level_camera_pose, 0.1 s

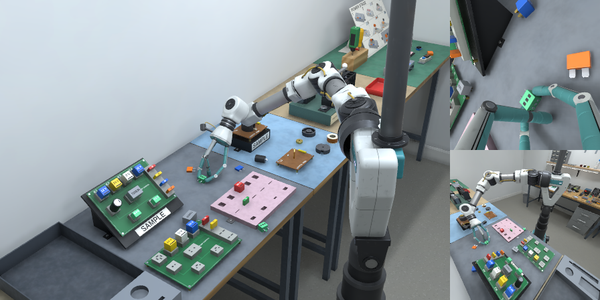R -104 1095 1626, -45 68 -58, 42 73 54, 39, tips 0 37 173, 19 10 201, -17 9 201. Base. Camera 1118, -1 52 86, 100 2 0
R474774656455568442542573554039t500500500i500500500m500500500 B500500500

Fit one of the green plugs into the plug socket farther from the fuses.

R474774656455568442542573554022t500501500i487495499m514493498
